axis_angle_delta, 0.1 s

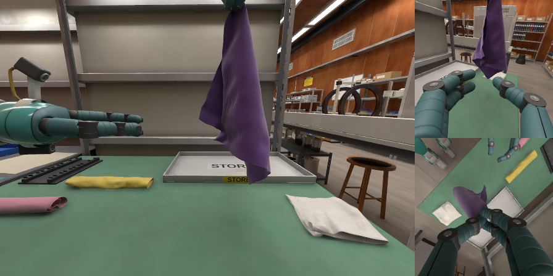R 487 -46 409, 14 17 -98, 64 74 22, 0, tips 0 -4 146, 12 2 147, -12 2 147. L 444 125 203, 35 -93 -9, -94 -35 3, 27, tips 0 22 146, 12 -21 146, -12 -21 147. Base. Head 0 12. Camera 201 0 234, 98 0 -20, 0 -100 0

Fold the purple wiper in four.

right position: 0.0 0.0 0.0; thumb: 0.0 1.0 -0.5; index: 0.0 -0.9 -0.4; middle: 0.0 -1.0 -0.4
left position: 0.5 -1.5 1.2; rotation: 0.79 0.30 0.53 3.0; gripper: 2.7; thumb: 0.0 0.0 0.0; index: 0.0 -0.1 0.0; middle: 0.0 0.0 0.0
base: 0.0 0.0 0.0
